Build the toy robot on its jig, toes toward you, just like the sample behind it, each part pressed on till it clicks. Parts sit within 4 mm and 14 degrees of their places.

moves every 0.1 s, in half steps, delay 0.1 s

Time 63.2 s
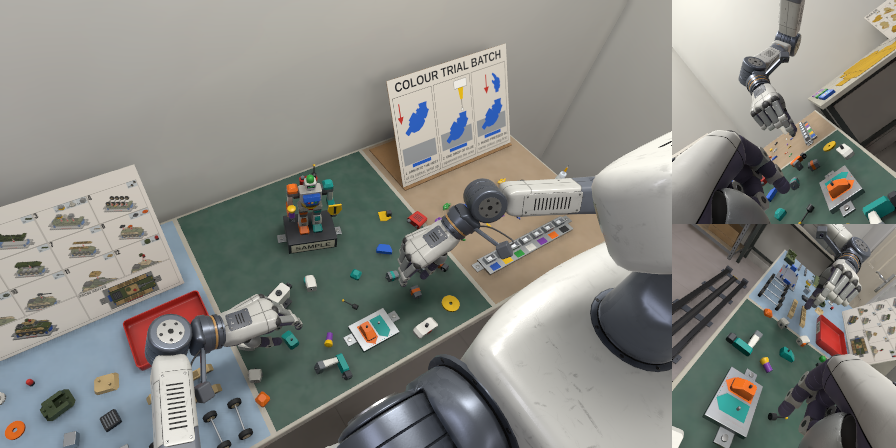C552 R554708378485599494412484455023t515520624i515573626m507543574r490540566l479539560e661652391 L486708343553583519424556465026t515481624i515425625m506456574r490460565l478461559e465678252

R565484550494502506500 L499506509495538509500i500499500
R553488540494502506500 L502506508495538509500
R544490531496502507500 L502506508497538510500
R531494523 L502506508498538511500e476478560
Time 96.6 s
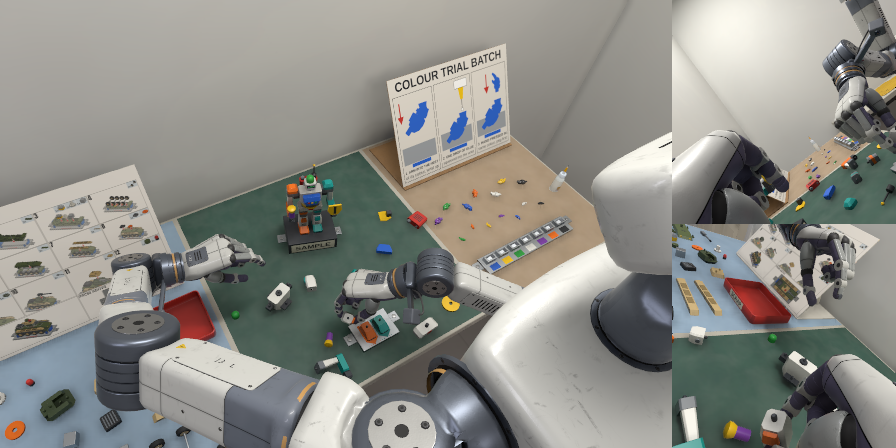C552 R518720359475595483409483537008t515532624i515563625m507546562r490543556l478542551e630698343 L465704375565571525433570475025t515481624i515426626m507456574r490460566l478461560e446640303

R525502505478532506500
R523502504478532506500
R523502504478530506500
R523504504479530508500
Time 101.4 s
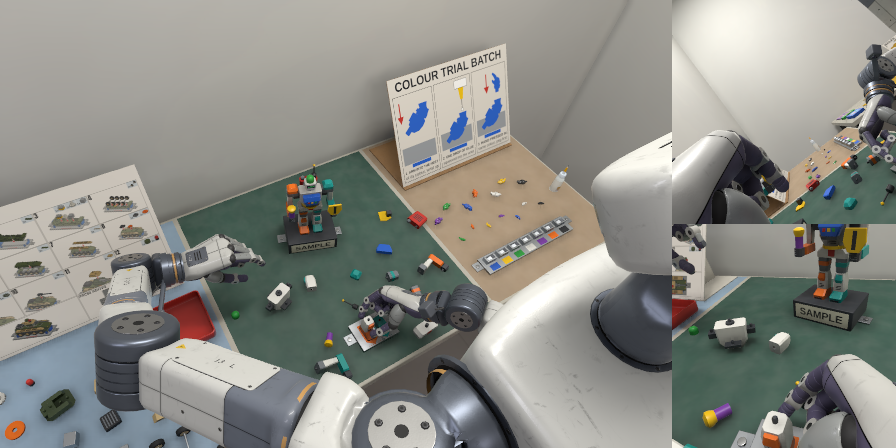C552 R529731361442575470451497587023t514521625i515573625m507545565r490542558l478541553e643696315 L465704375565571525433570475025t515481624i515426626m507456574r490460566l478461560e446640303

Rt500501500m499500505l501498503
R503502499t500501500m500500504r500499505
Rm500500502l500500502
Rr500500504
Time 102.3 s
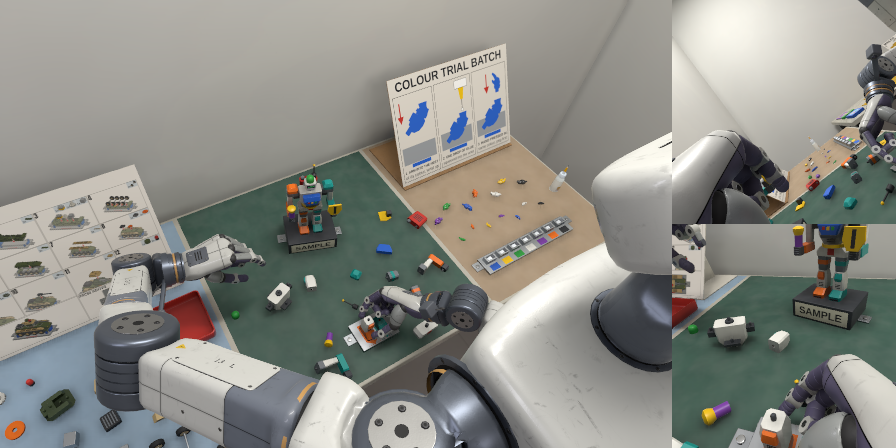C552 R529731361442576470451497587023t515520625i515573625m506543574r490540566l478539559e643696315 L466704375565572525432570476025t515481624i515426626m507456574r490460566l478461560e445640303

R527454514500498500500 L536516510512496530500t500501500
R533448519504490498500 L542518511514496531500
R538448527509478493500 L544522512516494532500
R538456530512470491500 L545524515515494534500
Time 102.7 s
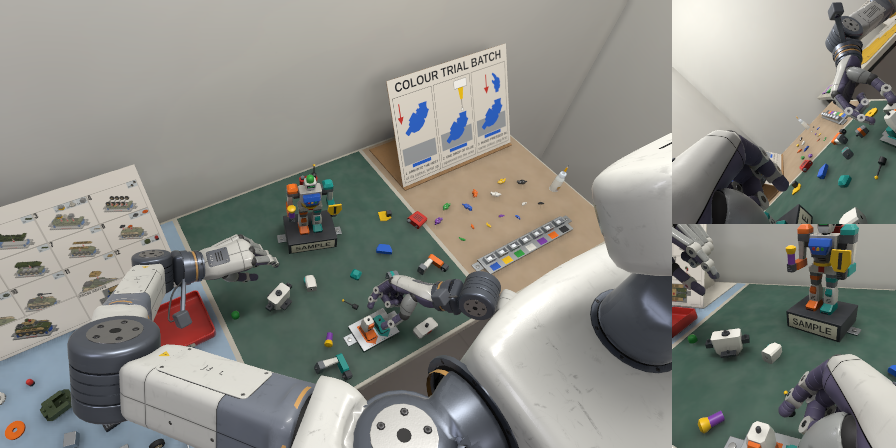C552 R535722363443576469448496585023t515520625i515573625m506543574r490540566l478539559e649695320 L472708378549581533420557479026t515482624i515425626m507456574r490460566l478461560e442634298

R537466529515466490500 L547524514513496533500
R533476527517466491500 L546522516513496533500e497482498
R532478528516466493500 L547526514513496533500e500486504
R533482527516466493500 L547528514513496533500e502488513
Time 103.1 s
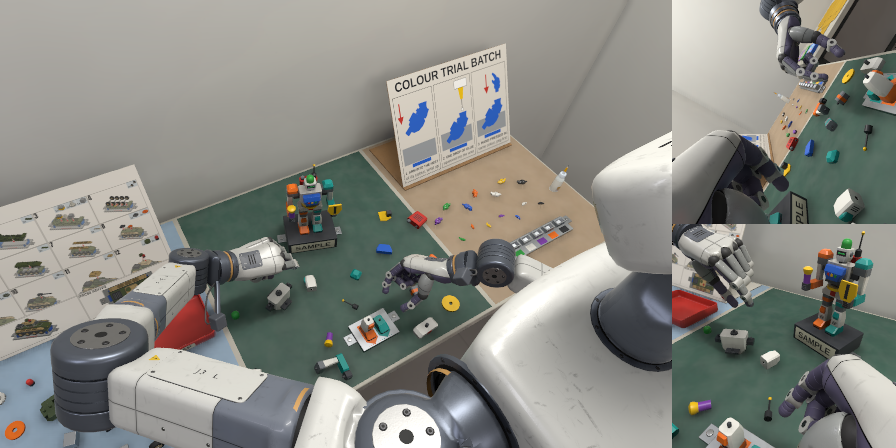C552 R543715369456583466429492570023t515520625i515573625m506543574r490540566l478539559e659689341 L481713381526586543409537481026t515482624i515425626m507456574r490460566l478461560e440631295

R533484527517464494500 L547528514513494533500
R531484526518464497500 L546530513513494533500
R532484528517466499500 L543530514513496533500
R531486526517466499500 L533534510510496529500
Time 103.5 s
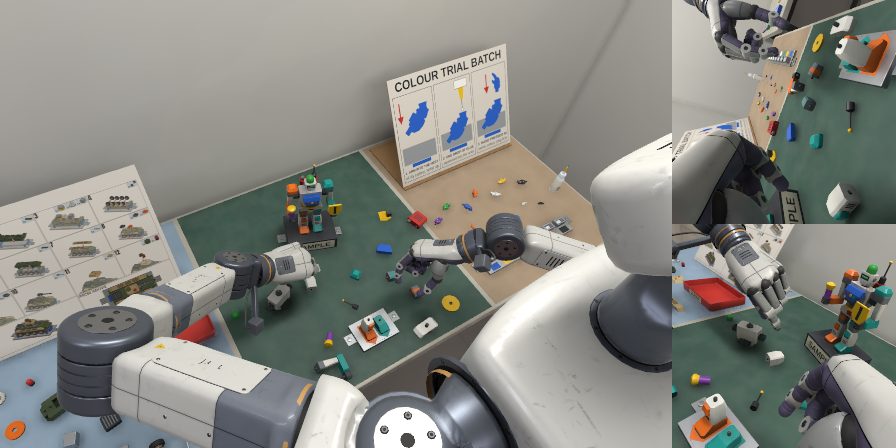C552 R550711375469589468413487548023t515520625i515573625m506543574r490540566l478539559e666679358 L491719385503585552403516480027t515482624i515425626m507456574r490460566l478461560e441629299

R531486526517466499500 L525536508507496523500
R533488527518466501500 L517536503504498516500
R532488524517466503500 L504528500
R532488524517466503500 L500518500
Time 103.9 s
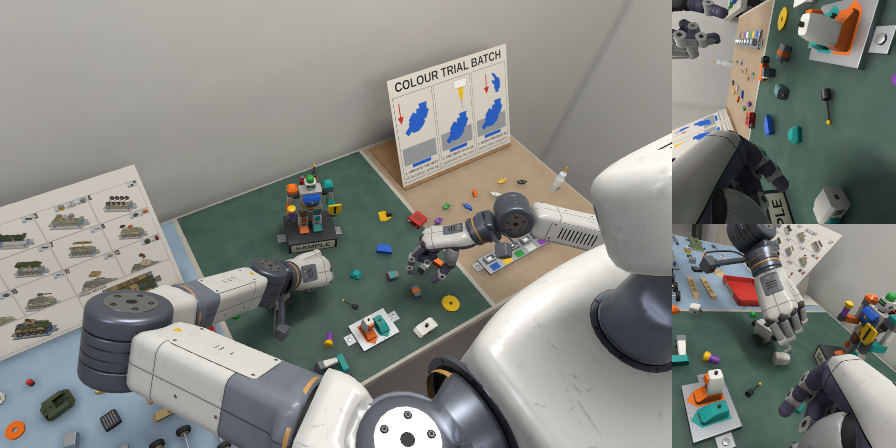C552 R558709381477594473404483523023t515520625i515573625m506543574r490540566l478539559e672667369 L496727387487581557402500478027t515482624i515425626m507456574r490460566l478461560e444631306

R532488524517466503500 L498508499
R531490523518464506500
R531490523518464506500
R529490522517466507500
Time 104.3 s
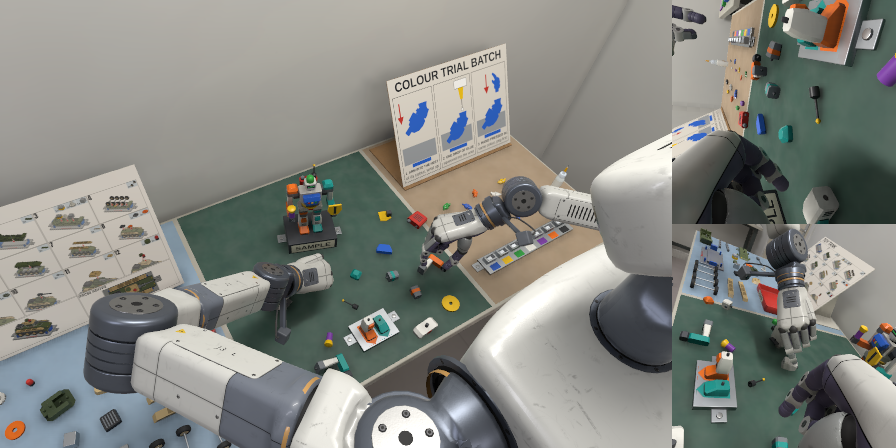C552 R565706386480596480402479496023t515520625i515573625m506543574r490540566l478539559e675660373 L496729387487581557402499478027t515482624i515425626m507456574r490460566l478461560e445633306

R529490522517466507500
R527492518515466509500
R523494516513470510500
R514498511509478508500
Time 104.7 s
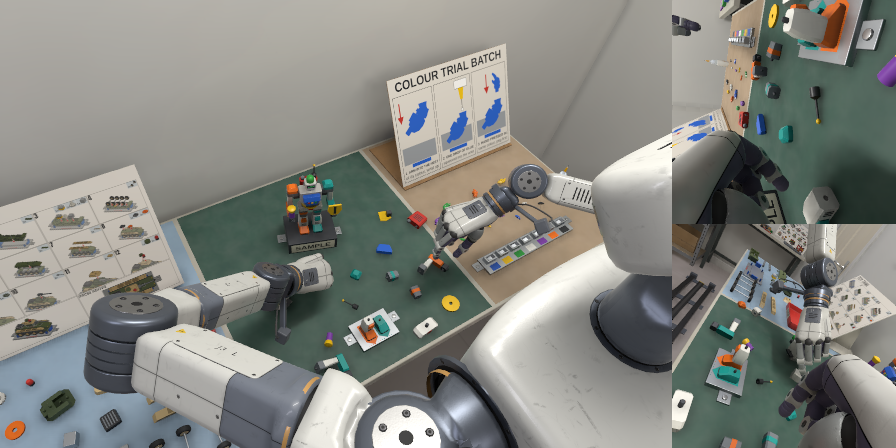C552 R571704391478597487408475469023t515520625i515573625m506543574r490540566l478539559e676657374 L496729387487581557402499478027t515482624i515425626m507456574r490460566l478461560e445633306

hold
hold
R500500500
hold
L502510501t500495500i500505500
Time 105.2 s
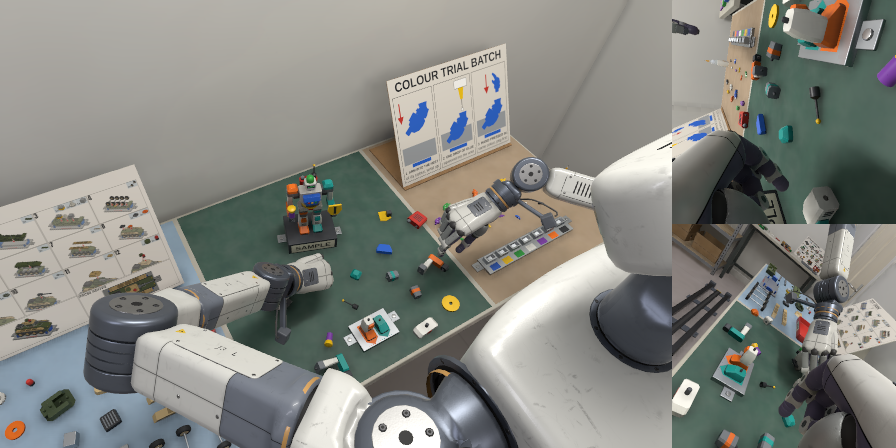C552 R573704392476596489413473459023t515520625i515573625m506543574r490540566l478539559e676657374 L496729387487581557402499478027t515482624i515425626m507456574r490460566l478461560e445633306

L503528499501498498500
L503538499t500499500i500502500
L498534499t501492499i501509498r500500499l500500499
L500522500t500499500i500501500r500499500l501500500
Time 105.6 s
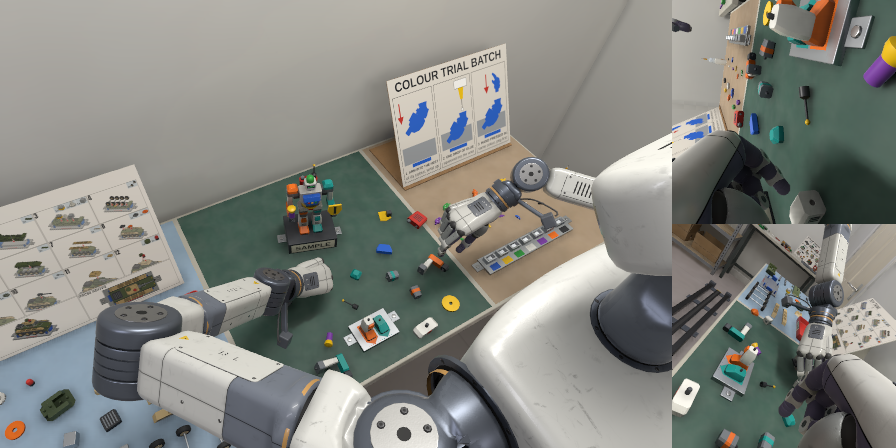C552 R573704392476596489413474459023t515520625i515573625m506543574r490540566l478539559e676657374 L496734387487581557403500477021t515478624i515429626m507456574r490460566l478461560e446639305

L502514501t501493499i501508499r500500499l501500499
Lt499502501i499497501r500500501l501500500
hold
hold
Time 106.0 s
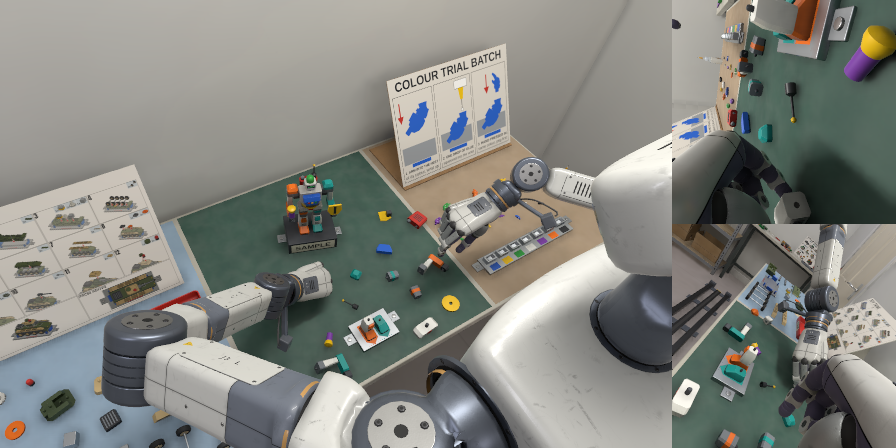C552 R573704392476596489413474459023t515520625i515573625m506543574r490540566l478539559e676657374 L496737387487581557403500477013t516473624i516434625m507456574r490460565l479461559e447642305

Lt500501500
hold
Lt500493500i500506500
Lt500494500
Lt500494500i500507500
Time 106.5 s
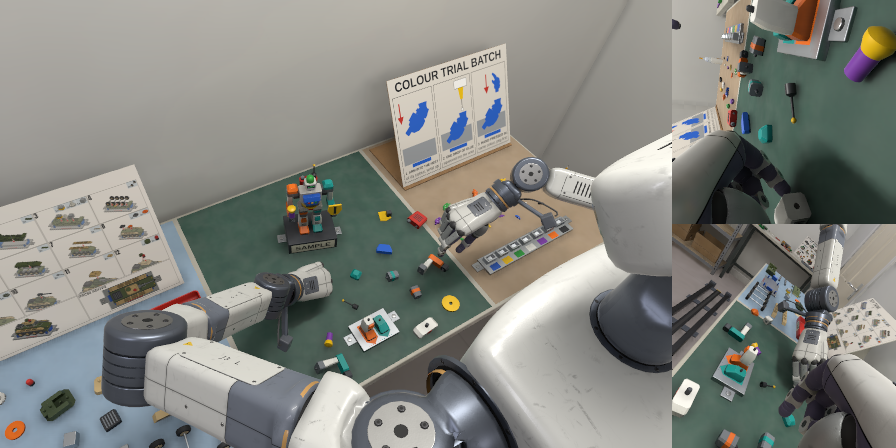C552 R573704392476596489413474459023t515520625i515573625m506543574r490540566l478539559e676657374 L496737387487581557403500477018t515476625i515431626m507456574r490460566l479461559e447642305

hold
Lt501487496i502514496m500501499r500500499l500500499
Lt503474490i505526489m500500497r500500497l500500498
Lt504464483i507535482l500500497
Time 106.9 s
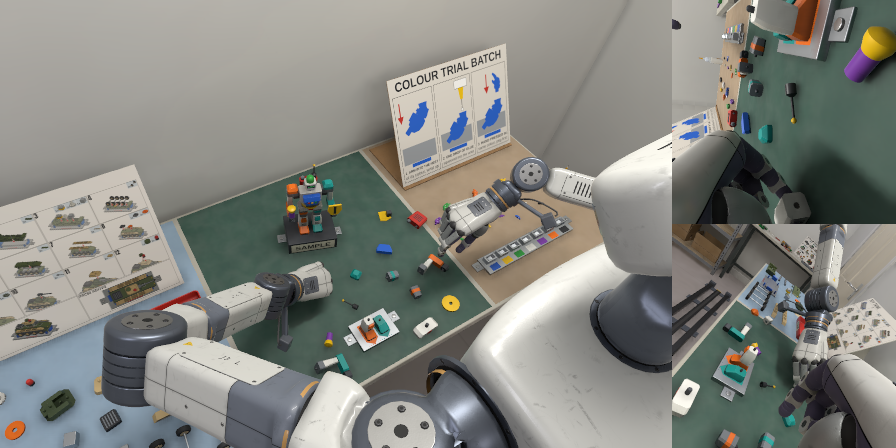C552 R573704392476596489413474459023t515520625i515573625m506543574r490540566l478539559e676657374 L496737387487581557403500477009t515471625i515436626m507456573r490460566l479461559e447642305

Lt504465484m500500497r500500497
Lt505465484i504535482m500500497r500500497l501500497
Lm500500497r500500497
Lm500500497r500500497l500499498
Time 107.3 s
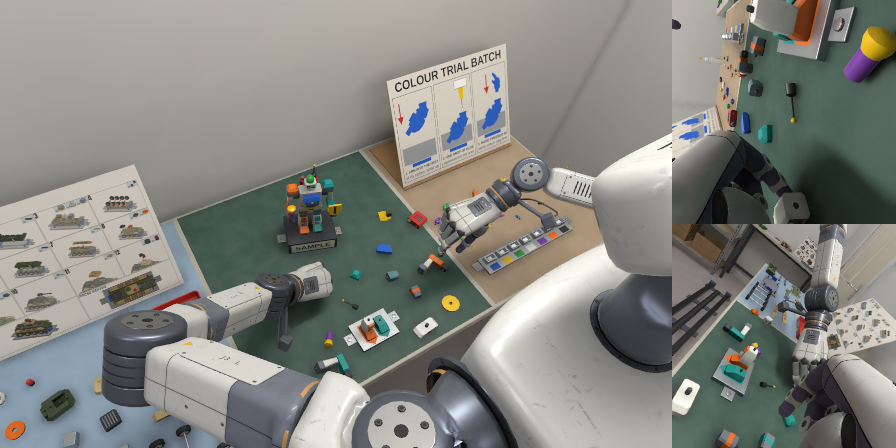C552 R573704392476596489413474459023t515520625i515573625m506543574r490540566l478539559e676657374 L496737387487581557403500477007t514469624i516437626m507456570r490460562l479461556e447642305

Lt507465484m500500497r500500497l500500498
hold
L500494500m500500497r500499498l500499498
L500484500
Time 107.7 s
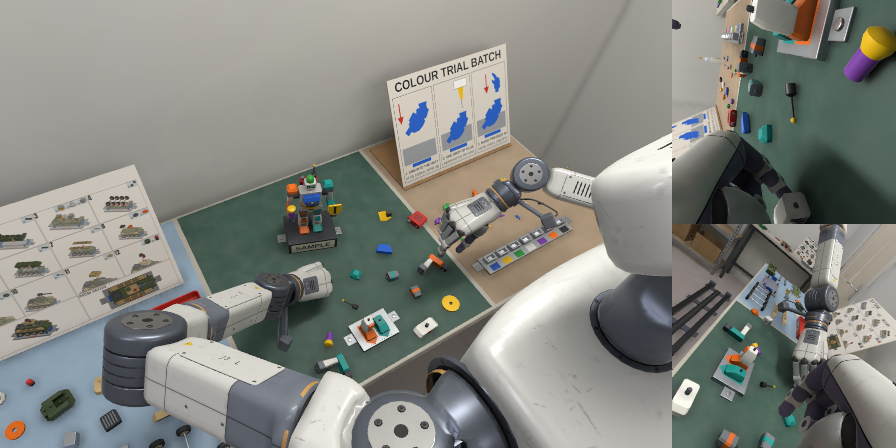C552 R573704392476596489413474459023t515520625i515573625m506543574r490540566l478539559e676657374 L496737387487581557403500477008t515469624i515438625m507456566r491460559l479460553e447642305

L499468497
L499454497i507534483m500499498r499499499l500499499
L500452481500504500500
L500462453498512499500
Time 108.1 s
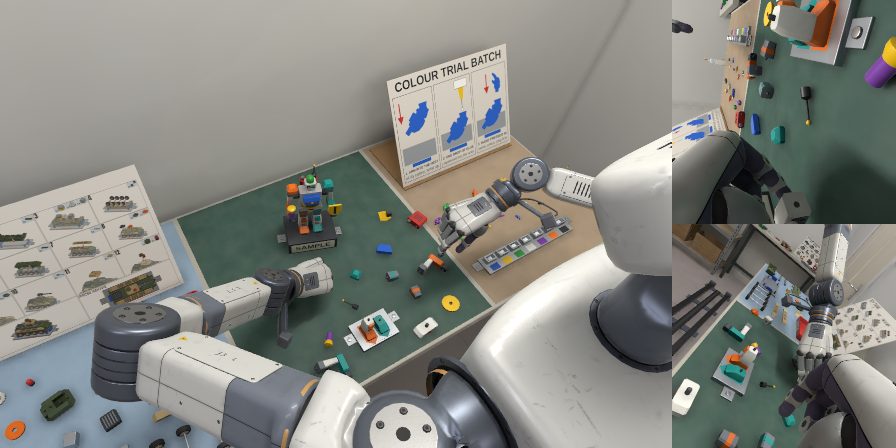C552 R573704392476596489413474459023t515520625i515573625m506543574r490540566l478539559e676657374 L496731386487581557403500477008t516469624i515438625m507456564r490459557l479459552e445636305

L499482427497518501500t504465484r500499499
L495502414499520502500
L498518417498520499500
L498528429498518499500
